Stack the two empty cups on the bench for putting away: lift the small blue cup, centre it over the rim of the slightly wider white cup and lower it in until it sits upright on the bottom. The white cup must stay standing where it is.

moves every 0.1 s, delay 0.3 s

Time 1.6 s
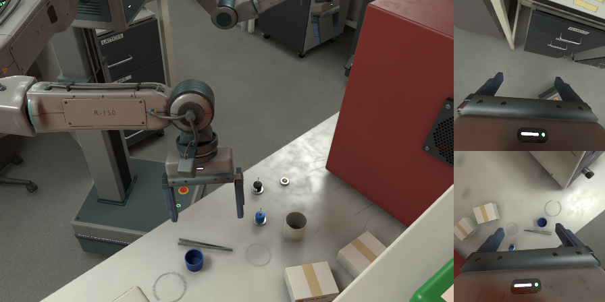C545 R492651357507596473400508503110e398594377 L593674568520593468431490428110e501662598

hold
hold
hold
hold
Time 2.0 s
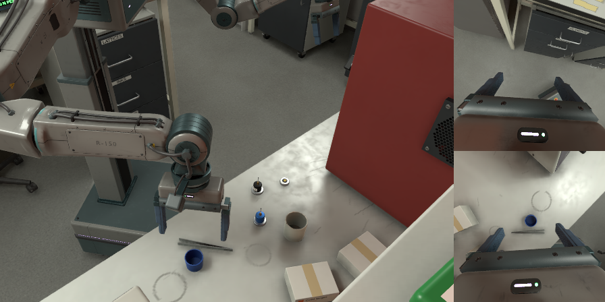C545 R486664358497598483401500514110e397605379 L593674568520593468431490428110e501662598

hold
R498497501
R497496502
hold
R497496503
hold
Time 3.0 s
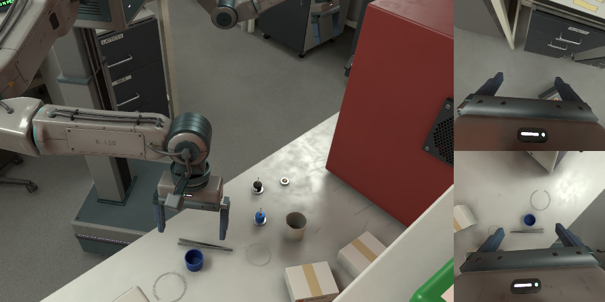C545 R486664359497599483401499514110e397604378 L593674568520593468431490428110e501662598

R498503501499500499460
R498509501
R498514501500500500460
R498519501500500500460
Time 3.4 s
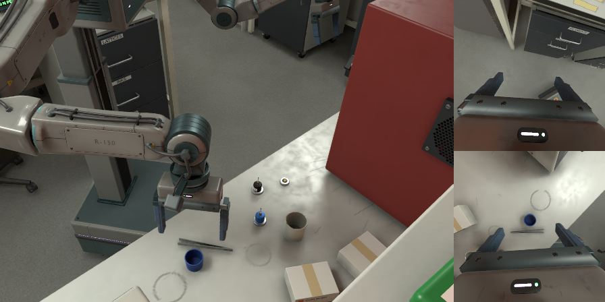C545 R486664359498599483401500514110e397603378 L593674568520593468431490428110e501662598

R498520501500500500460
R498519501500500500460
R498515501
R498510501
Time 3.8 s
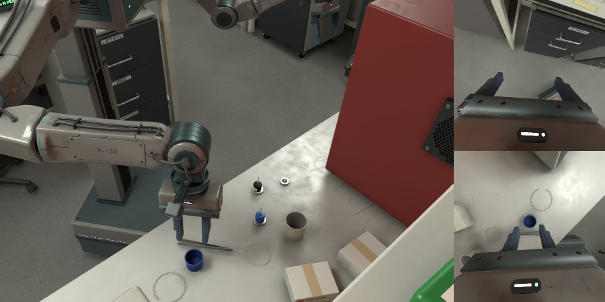C545 R486670359498598483401500514030e397608379 L593674568520593468431490428110e501662598

R499506501
R499503501
hold
hold
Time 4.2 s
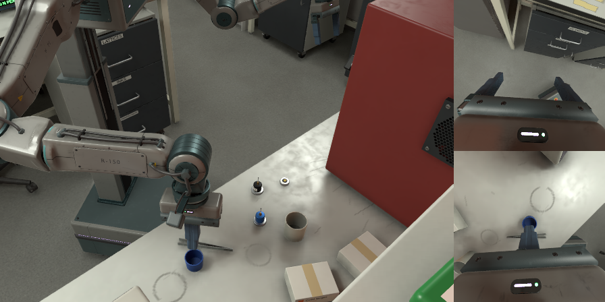C545 R485676359498599483401500514000e397616381 L593674568520593468431490428110e501662598

hold
R498504501
R498510500
R498515499
R498516499
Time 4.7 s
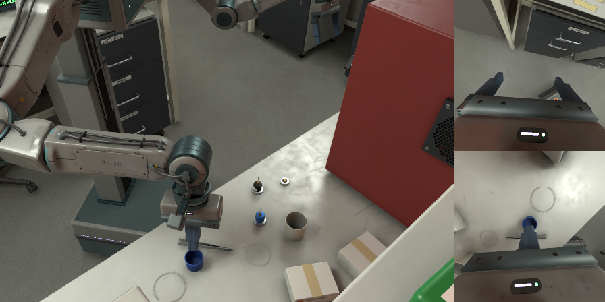C545 R486676359498599483401500514000e397617382 L593674568520593468431490428110e501662598

R498516500
R498515501
R498511500
R499507500499501500510
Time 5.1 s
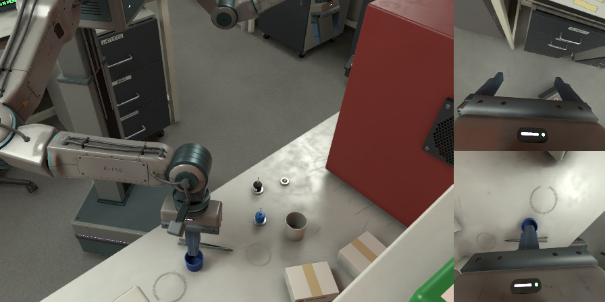C545 R485681358498599483401500514000e397622383 L593674568520593468431490428110e501662598

R499503500
hold
R499499502500500500500
hold
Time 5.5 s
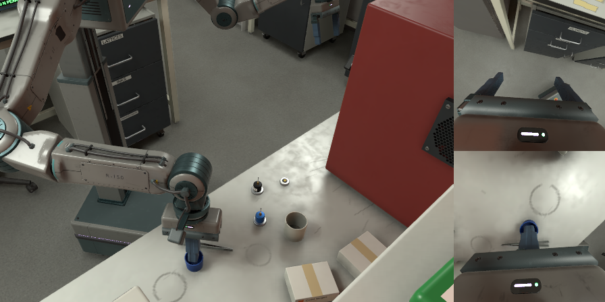C545 R485686358498598483401500514000e397626385 L593674568520593468431490428110e501662598

hold
hold
R499499501500500500504
hold
hold
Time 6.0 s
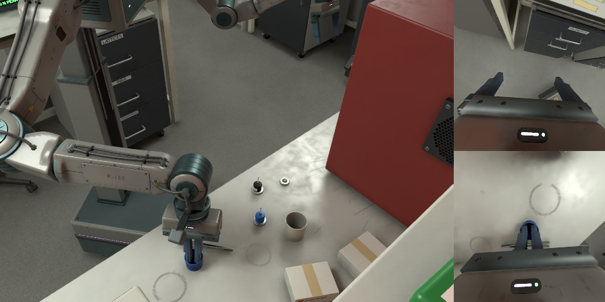C545 R485687358497598482401500515008e398627386 L593674568520593468431490428110e501662598

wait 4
R499494501500498500500
R499489501500497500500
R500478501500494500500
R503468502500491500500
R512459505500488500500
R524456510500485500500
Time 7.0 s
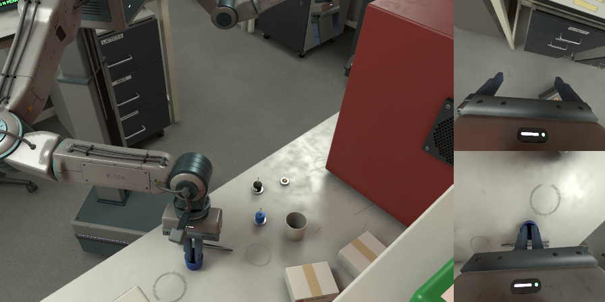C545 R485686358498598482401500513008e397626385 L593674568520593468431490428110e501662598

R539464515500483499500
R551474519500482500500
R558485522500482500500
R562492524500482500500
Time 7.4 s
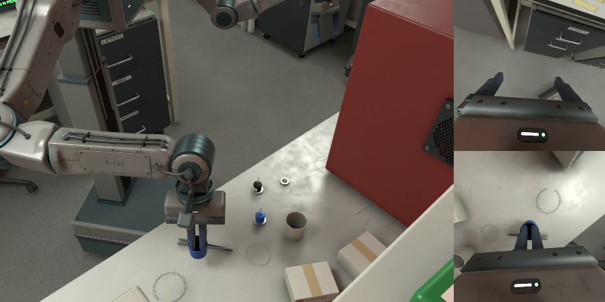C545 R491672360500598482400500497008e403625384 L593674568520593468431490428110e501662598

R562496525500481500500
R561497525500481500500
R558498524500482500500
R554499522500484500500
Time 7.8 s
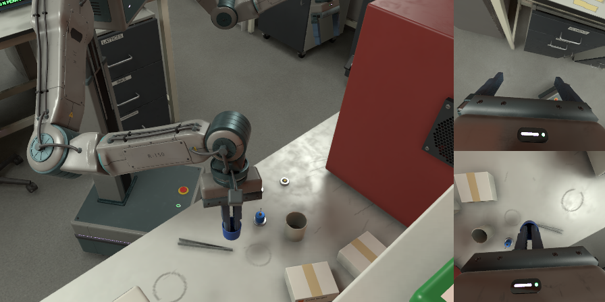C545 R508667365504598483402500478008e421641393 L593674568520593468431490428110e501662598

R546501518499486499500
R537502514499488499500
R525504510499492499500
R515504507500495500500
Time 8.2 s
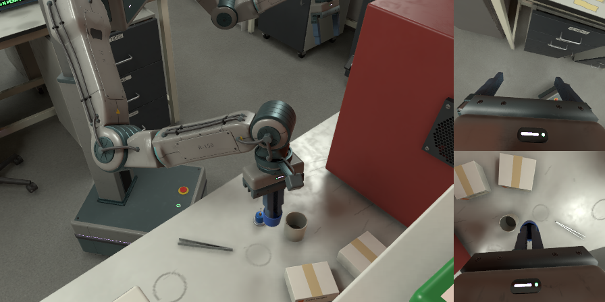C545 R529667373507599485410500457009e446649406 L593674568520593468431490428110e501662598

hold
hold
R499499501
hold
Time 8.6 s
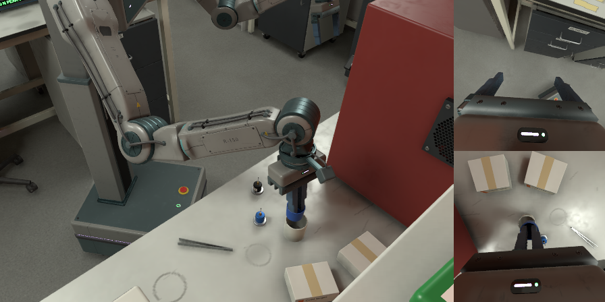C545 R540669377509599486415500447009e457650413 L593674568520593468431490428110e501662598

hold
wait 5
R501503501
R502507501499500499500
R502512501
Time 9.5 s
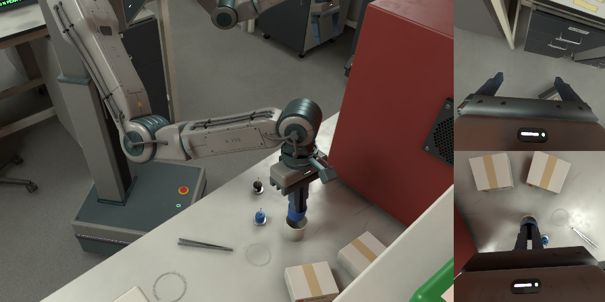C545 R541669377509599486415500447009e457650413 L593674568520593468431490428110e501662598

R501515501
R500517501
R499517501
R498517501
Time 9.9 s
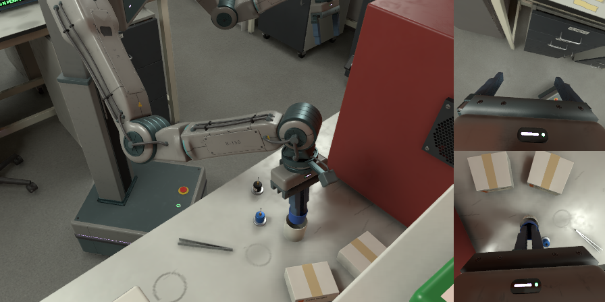C545 R542672377510598485415500447009e457651414 L593674568520593468431490428110e501662598

R499517501
R499516501
R499513501
R499510501
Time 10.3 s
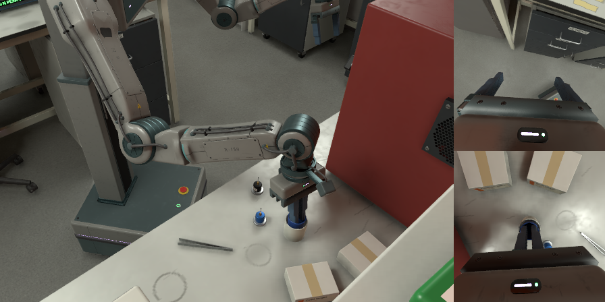C545 R542680377510598485415500447009e455654416 L593674568520593468431490428110e501662598

R499507501
R499505501
R499503501
hold
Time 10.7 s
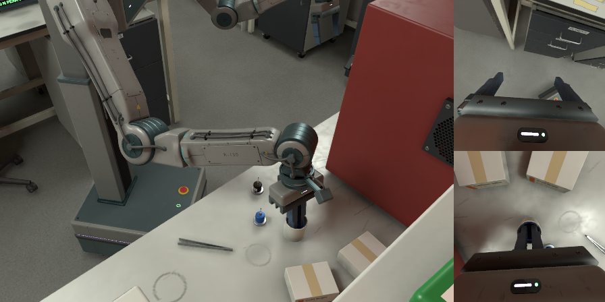C545 R542684377510598485415500447009e455655417 L593674568520593468431490428110e501662598

hold
R499499501500500500495
hold
hold
hold
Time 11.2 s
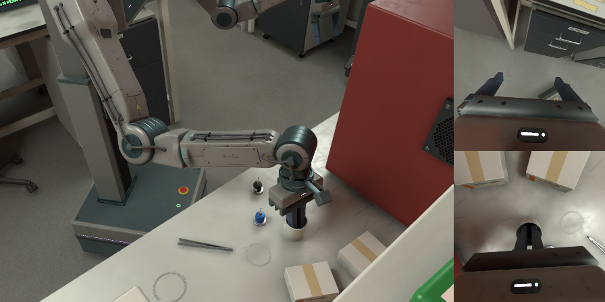C545 R542686377510598485415500447009e454655417 L593674568520593468431490428110e501662598

hold
hold
hold
hold
R499493501
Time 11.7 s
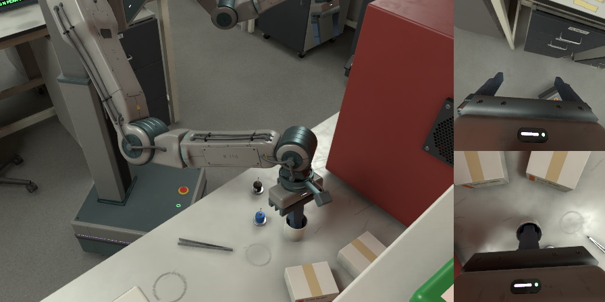C545 R542686377510598485415500447000e454655417 L593674568520593468431490428110e501662598

R499487501
R499475501
R498465501499500500540
R492456505496500497540
R485453511492500495540
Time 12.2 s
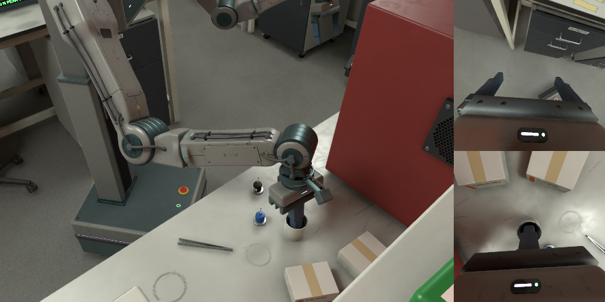C545 R542684377510598485415500447000e455655417 L593674568520593468431490428110e501662598

R479459515490500494540
R477469517491500494540
R480480514494500496540
R487488510496500497540
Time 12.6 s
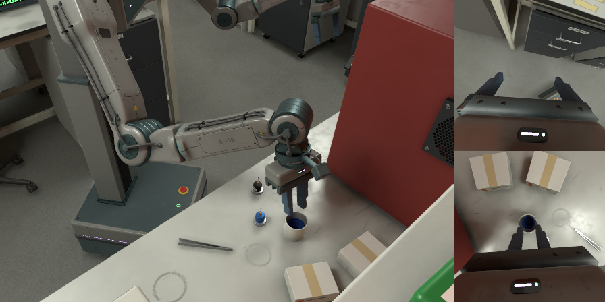C545 R539669379514597479416500446037e453654414 L593674568520593468431490428110e501662598

R493494505498500499526
hold
hold
hold
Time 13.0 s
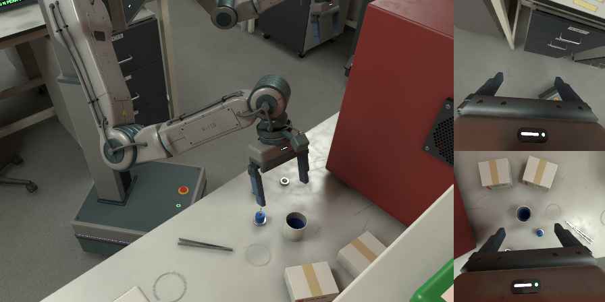C545 R533663384519594472416501446110e445656412 L593674568520593468431490428110e501662598

hold
hold
R499498501
hold
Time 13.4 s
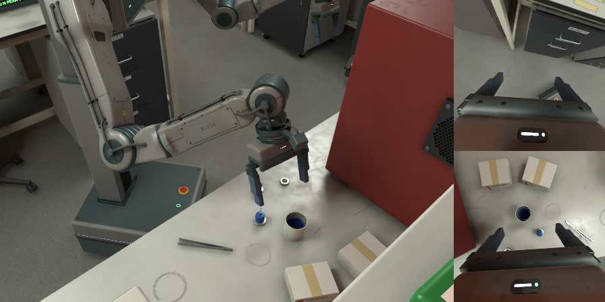C545 R533663384518594472416500446110e445656412 L593674568520593468431490428110e501662598

hold
hold
hold
hold
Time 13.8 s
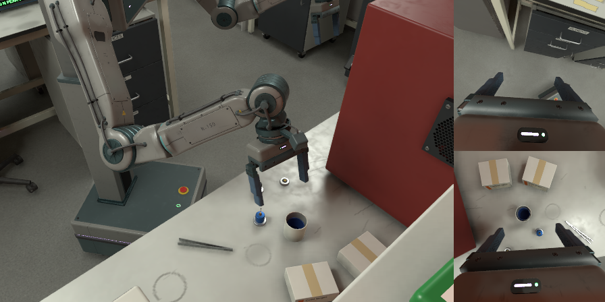C545 R533662384518594472416500446110e445656412 L593674568520593468431490428110e501662598

hold
hold
hold
hold
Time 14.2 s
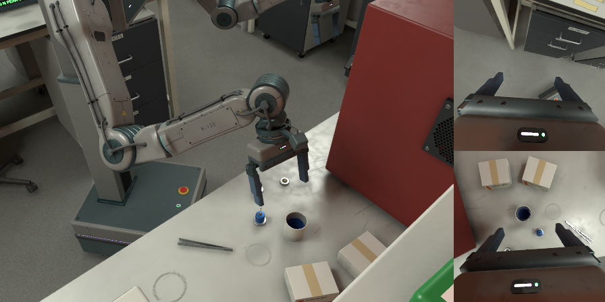C545 R533662384518594472416500446110e445656412 L593674568520593468431490428110e501662598

done
